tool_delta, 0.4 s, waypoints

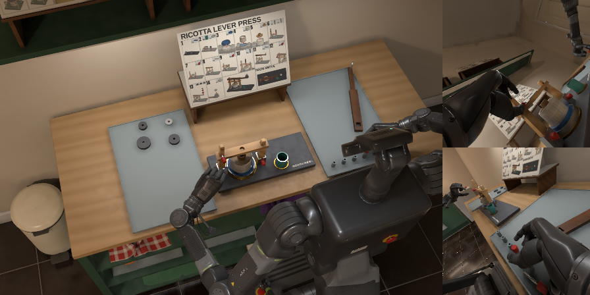R 590 1632 984, -53 57 -63, -77 0 64, 19, tips 15 23 125, 15 71 126, 6 43 74, -10 40 66, -22 40 59. L 20 1540 820, 38 36 85, -48 87 -15, 16, tips 15 -25 124, 15 -69 126, 7 -44 74, -10 -40 66, -22 -39 59. Base. Camera 1708, 1 86 51, 100 -1 0

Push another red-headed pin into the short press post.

R489500507500500500499t500501499i500500500m500500500l500500500 L500500500500499500501t500500500i499500500m500500500r500500500l501499499 B500500500
